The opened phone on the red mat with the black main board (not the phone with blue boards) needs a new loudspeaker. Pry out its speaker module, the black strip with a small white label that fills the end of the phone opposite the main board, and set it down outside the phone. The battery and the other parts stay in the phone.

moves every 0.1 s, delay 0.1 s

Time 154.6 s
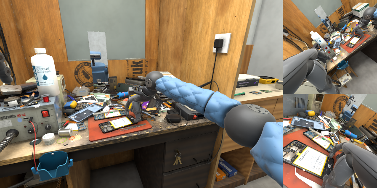C520 R490579395485598491456502590035t516512614i527582615m506544568r487541560e559542320 L442514299500600500531500405096t517513622i529394623m506393625r482393621e391500236

R501497498
R500492498500500500500m500500497r500501498
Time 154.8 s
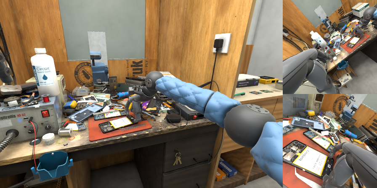C520 R490579395486598490456502590035t516512614i527582615m506544567r487541559e559542319 L442514299500600500531500405096t517513622i529394623m506393625r482393621e391500236

R500486498
R499483497
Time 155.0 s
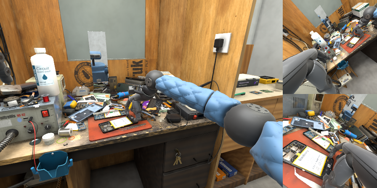C520 R490578395486598490456502590034t517512613i527582616m506544566r487541558e559541319 L442514298500600500531500405096t517513622i529394623m506393625r482393621e391500236

R492482492501500499500t501510499m500501499r500501499e490489498
R484484487502500498500
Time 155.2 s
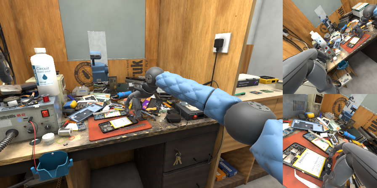C520 R489574394486598491456502590034t517512613i527582616m506544564r487542557e558538319 L442514298500600500531500405096t517513622i529394623m506393625r482393621e391500236

R474487481503500498500
R467492476503500497500
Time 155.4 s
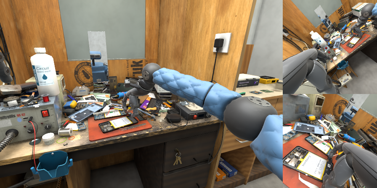C520 R485570391487599492456501590035t517512613i527582616m506545564r486542557e556536318 L442514298500600500531500405096t517513622i529394623m506393625r482393621e391500236

R462495473504500496500
R459498472504500497500
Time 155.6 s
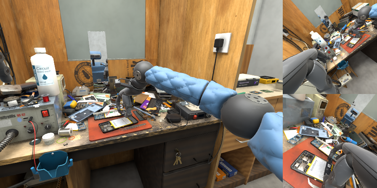C520 R477569386490599495456500590035t517512613i527582616m506545564r486543557e552534317 L442514298500600500531500405096t517513622i529394623m506393625r482393621e391500236

R460501472504501497500e471495494
R463504474504501497500e470495493
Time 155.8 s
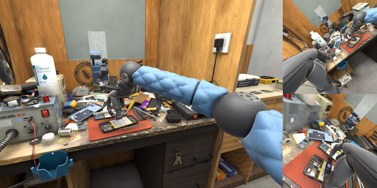C520 R470569382492600497456499590035t517512613i527582616m506545564r486543557e550534317 L442514298500600500531500405096t517513622i529394623m506393625r482393621e391500236

R469508478504500498500
R477514483502500498500
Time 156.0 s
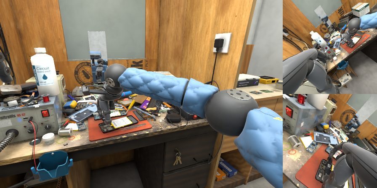C520 R460571375495600501457497590035t517512613i527582616m506545564r486543557e542532315 L442514298500600500531500405096t517513622i529394623m506393625r482393621e391500236

R489516491501500499500
R497516496
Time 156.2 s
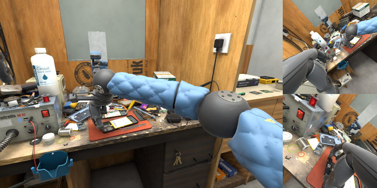C520 R456574373496600502456496590035t517512613i527582616m506545564r486543557e540533315 L442514298500600500531500405096t517513622i529394623m506393625r482393621e391500236

R501512499
R502507499
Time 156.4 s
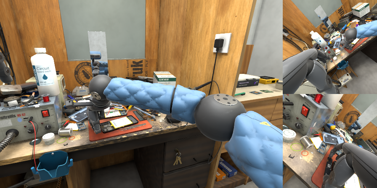C520 R455578372496600503456496590035t517512613i527582616m506545564r486543557e540535315 L442514298500600500531500405096t517513622i529394623m506393625r482393621e391500236

R502503499
R501501499
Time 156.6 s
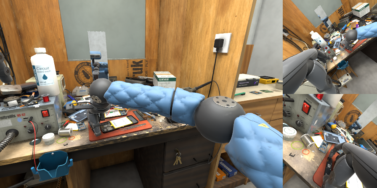C520 R455580372496600503456496590035t517512613i527582616m506545564r486543557e540536315 L442514298500600500531500405096t517513622i529394623m506393625r482393621e391500236

R501500499
hold
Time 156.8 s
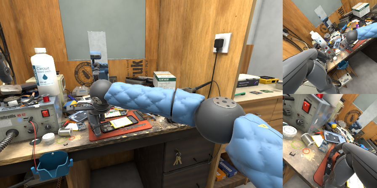C520 R455580372496600503456496590035t517512613i527582616m506545564r486543557e540536315 L442514298500600500531500405096t517513622i529394623m506393625r482393621e391500236

hold
R501497499t501507499i499490498
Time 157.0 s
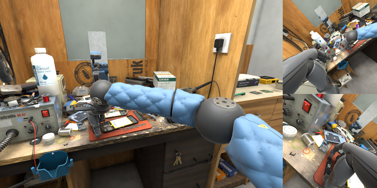C520 R455580372496600503456496590035t517512613i527582616m506545564r486543557e540536315 L442514298500600500531500405096t517513622i529394623m506393625r482393621e391500236

R501495499t501503500i500497500
R501491499t500500501i500501501
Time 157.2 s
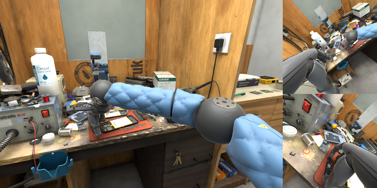C520 R455580372496600503456496590035t517512613i527582616m506545564r486543557e540536315 L442514298500600500531500405096t517513622i529394623m506393625r482393621e391500236

R501487499t500499502i500501502
R502481498t500498503i500502503
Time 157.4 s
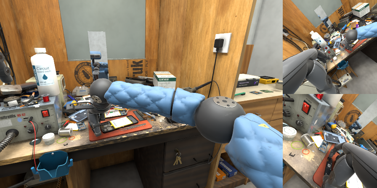C520 R455579372496600503456496590035t517512614i527583616m506545564r486543557e540536315 L442514298500600500531500405096t517513622i529394623m506393625r482393621e391500236

R503475496t500498504i500502504
R505469493t500494507i501506507m500499504r500499504e499485497
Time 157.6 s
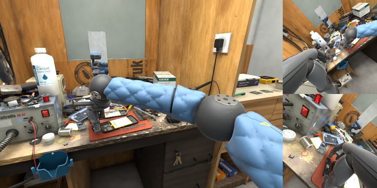C520 R455575372496600503456496590037t517511615i527584618m506545564r486543557e540534315 L442514298500600500531500405096t517513622i529394623m506393625r482393621e391500236

R509466489t500488507i501509506m500500506r500499505e506482497
R516469481t500482504i501512504m500500506r500499505
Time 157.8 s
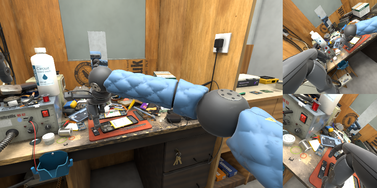C520 R456569371496600503456496590041t517509619i527587622m506545564r487542557e540530314 L442514298500600500531500405096t517513622i529394623m506393625r482393621e391500236

R522475473t500483500i501514499m500500506r500499505
R526480469m500500505r500499505
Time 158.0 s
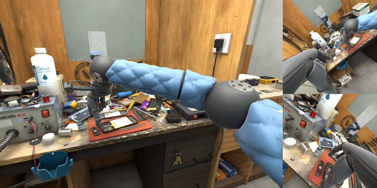C520 R459562367496600503456495590055t517499623i528595625m506544569r487541561e545526314 L442514298500600500531500405096t517513622i529394623m506393625r482393621e391500236

R526484468t500494499m500499504
R522488472i500502500m500500502e525491499
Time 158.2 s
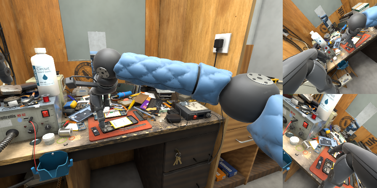C520 R464558361496600503456495590068t517489622i529603624m506544573r487541564e553523315 L442514298500600500531500405096t517513622i529394623m506393625r482393621e391500236

R517491479r500500501
R509495489
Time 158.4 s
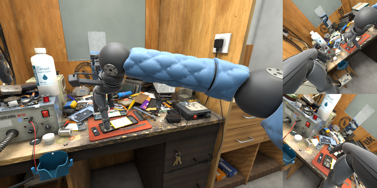C520 R469555354496600503456495590071t516487622i529605623m506544574r487540566e559521314 L442514298500600500531500405096t517513622i529394623m506393625r482393621e391500236

hold
hold
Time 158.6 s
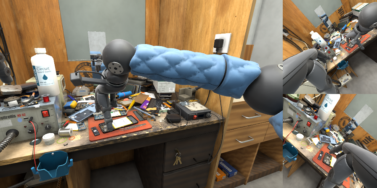C520 R471554352496600503456495590071t516487622i529605624m506544574r487540566e561520314 L442514299500600500531500405096t517513622i529394623m506393625r482393621e391500236

hold
R501499498
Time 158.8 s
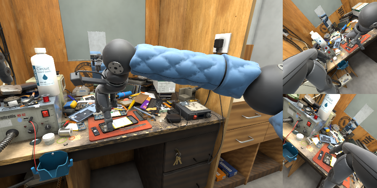C520 R471554352496600503456496590071t516487622i529605624m506544575r487540567e561520314 L442514299500600500531500405096t517513622i529394623m506393625r482393621e391500236

hold
hold
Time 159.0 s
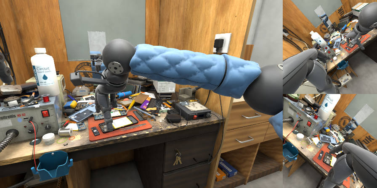C520 R471554352496600503456496590071t516487622i529605624m506544575r487540567e561520314 L442514298500600500531500405096t517513622i529394623m506393625r482393621e391500236

hold
hold
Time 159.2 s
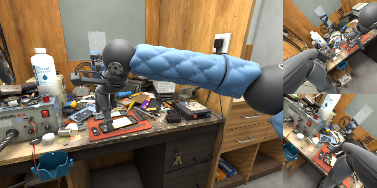C520 R471554352496600503456496590071t516487622i529605624m506544575r487540567e561520314 L442514298500600500531500405096t517513622i529394623m506393625r482393621e391500236

hold
hold
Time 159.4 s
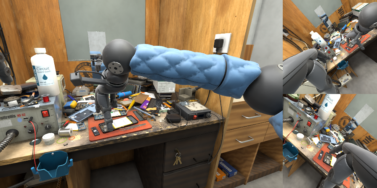C520 R471554352496600503456496590071t516487622i529605624m506544575r487540567e561520314 L442514298500600500531500405096t517513622i529394623m506393625r482393621e391500236

hold
hold
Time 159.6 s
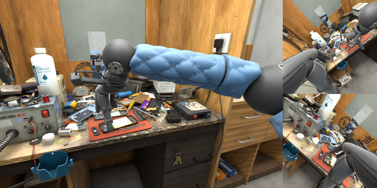C520 R471554352496600503456496590071t516487622i529605624m506544575r487540567e561520314 L442514298500600500531500405096t517513622i529394623m506393625r482393621e391500236

hold
hold
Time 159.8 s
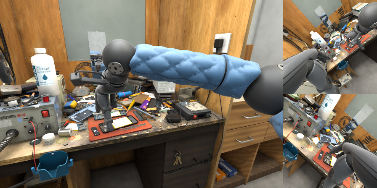C520 R471554352496600503456496590071t516487622i529605624m506544575r487540567e561520314 L442514298500600500531500405096t517513622i529394623m506393625r482393621e391500236

done
